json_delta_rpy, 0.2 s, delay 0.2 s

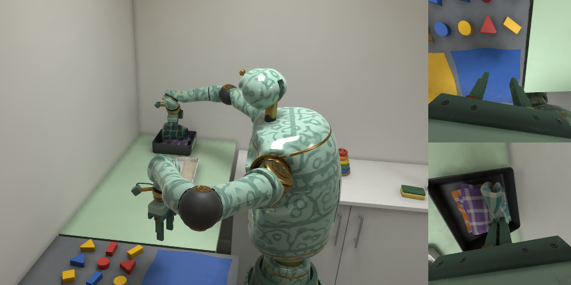R 587 -623 124, 2 -48 -88, 3 -88 48, 3. L 399 266 139, 0 0 -100, -24 -97 0, 46. Base. Camera 128 1188 857, 13 -91 -40, -99 -15 3

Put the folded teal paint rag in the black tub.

{"right": {"grip": 0.01}}
